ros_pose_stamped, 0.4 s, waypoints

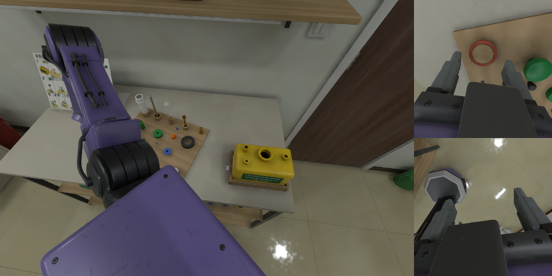R 416 -569 465, 0 0 -100, 0 -100 0, 94. L 44 678 59, 0 0 -100, 100 6 0, 67. Base. Head 48 56. Camera 98 53 747, 37 42 -83, 74 -67 0
right_pose: {position: {x: 0.4162, y: -0.5688, z: 0.4648}, orientation: {x: 1.000, y: 0.000, z: 0.000, w: 0.000}}
right_gripper: {position: 0.0940}
left_pose: {position: {x: 0.0439, y: 0.6783, z: 0.0587}, orientation: {x: -0.687, y: -0.727, z: 0.000, w: 0.000}}
left_gripper: {position: 0.0670}
base: {forward: 0.0000, left: 0.0000, turn_left: 0.000}
head: {pan: 0.839, tilt: 0.977}

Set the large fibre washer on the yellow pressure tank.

right_pose: {position: {x: 0.4165, y: -0.5687, z: 0.4646}, orientation: {x: 1.000, y: 0.000, z: 0.000, w: 0.000}}
left_pose: {position: {x: 0.0444, y: 0.6789, z: 0.0306}, orientation: {x: -0.687, y: -0.726, z: 0.000, w: 0.000}}
base: {forward: -0.0003, left: 0.0000, turn_left: 0.000}
